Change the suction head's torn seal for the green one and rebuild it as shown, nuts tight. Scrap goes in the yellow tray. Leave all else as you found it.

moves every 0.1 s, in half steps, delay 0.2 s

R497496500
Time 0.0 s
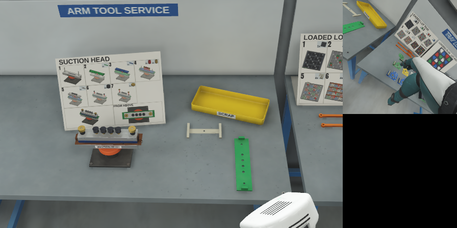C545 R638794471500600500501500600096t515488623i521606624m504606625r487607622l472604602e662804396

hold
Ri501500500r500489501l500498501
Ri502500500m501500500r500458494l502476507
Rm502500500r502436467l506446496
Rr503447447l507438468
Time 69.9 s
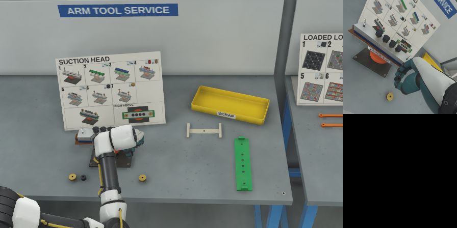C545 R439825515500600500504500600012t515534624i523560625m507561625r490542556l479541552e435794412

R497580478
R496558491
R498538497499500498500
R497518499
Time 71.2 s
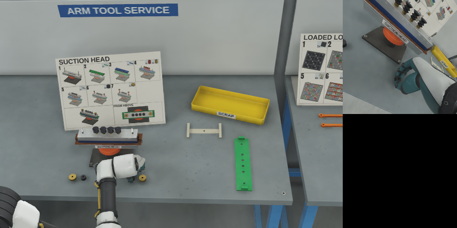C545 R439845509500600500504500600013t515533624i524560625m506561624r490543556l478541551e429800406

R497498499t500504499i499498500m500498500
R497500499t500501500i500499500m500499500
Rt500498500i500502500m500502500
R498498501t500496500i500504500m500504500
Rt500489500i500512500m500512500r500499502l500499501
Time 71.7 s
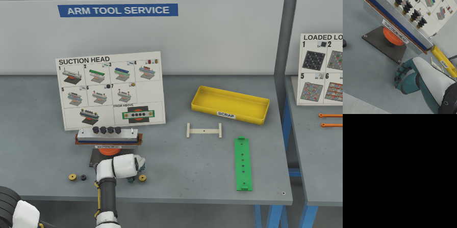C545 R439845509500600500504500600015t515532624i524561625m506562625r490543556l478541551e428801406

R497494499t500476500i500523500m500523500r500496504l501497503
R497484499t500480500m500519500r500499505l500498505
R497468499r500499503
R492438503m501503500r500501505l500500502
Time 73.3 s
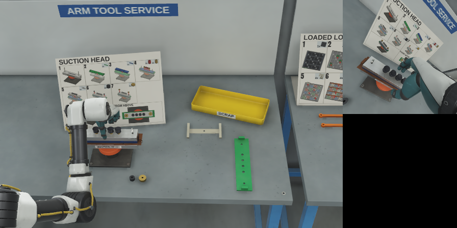C545 R417808539500600499504501600062t515509624i524585625m507585625r490540566l478539560e402801449

hold
R499498498
hold
hold
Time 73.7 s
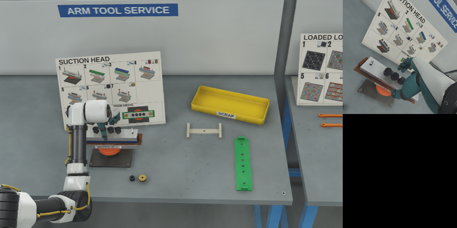C545 R417812540500600500504500600062t515509624i524585625m507585625r490540566l478539560e401801449

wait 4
R498496497
hold
hold
hold
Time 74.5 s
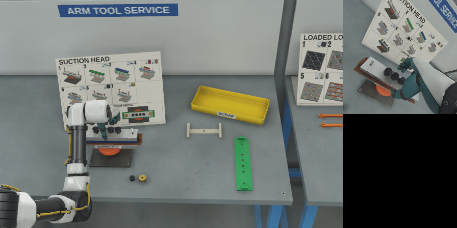C545 R417812540500600500505500600062t515509624i524585625m507585625r490540566l478539560e401802448

R498510497t500506500i500494500m500495500
R498522497
R498524497
R497516499t500504500i500495500m500496500
Rt500504500i500495500m500496500
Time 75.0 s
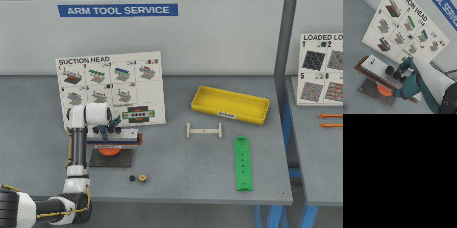C545 R417816540500600500504500600051t515514624i524579625m507581625r490540566l478539560e401803447

Rt500504500i500495500m500495500
R498496497t500504500i500495500m500496500
Rt500503500i500501500m500496500
Rt500504500i500501500m500501500
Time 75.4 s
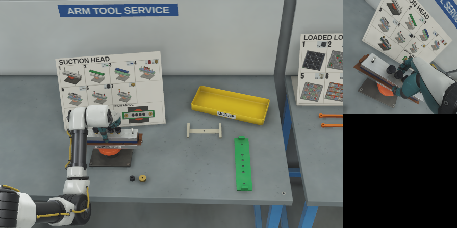C545 R417818540500600500505500600042t515518624i524575625m507576625r490540566l478539560e400803446

Rt500507499i499496499m500497499
Rt502522495i499487498m499489497r500500498l501501498
Rt503536488i498479495m499481494r500500497
Rt504539485i498478494m499479493l501501497
Rt504540485i498477494m499479493r500500497
Rr500500497l500500498
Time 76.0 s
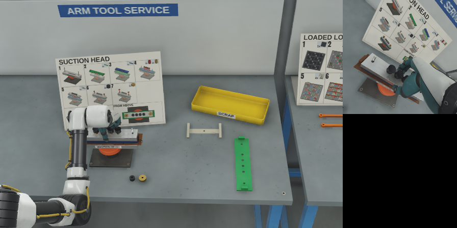C545 R417818540500600500504500600038t515521624i524574625m506574625r490540563l479540557e401803446

R499494498l500500498
R499480498t504540484i497478494r500500497l500500498
R499466498
R497450499r500501497l500501498
R496446498
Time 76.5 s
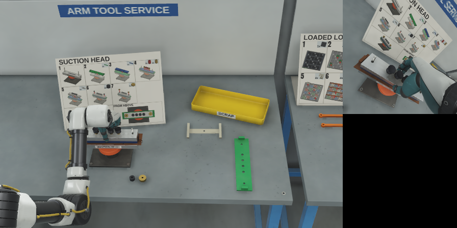C545 R417816540500600499505501600038t515521624i524574625m506574625r490540560l479540554e401803447

R496442498
R496446501r500501498l500501498
R485462517
R466480535500498500500
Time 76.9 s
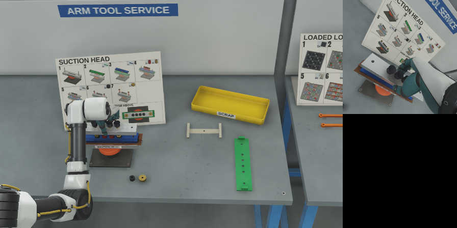C545 R417806540500600500505500600038t515521624i524574625m506574625r490541558l478541553e402799451

R441496552500494500500r499501499
R421508558500490500500
R409522551500488500500
R404532540502486499500
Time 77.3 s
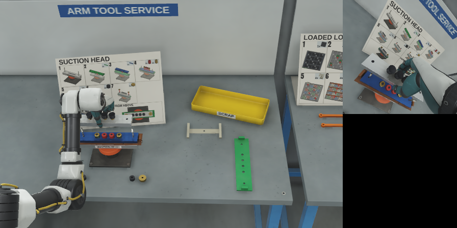C545 R409804549500600499502501600038t515521624i523574625m506574625r490542556l478542551e390795460

R404540526502486499500
R405548513502486499500
R408556499502486499500
R411562490501486502500
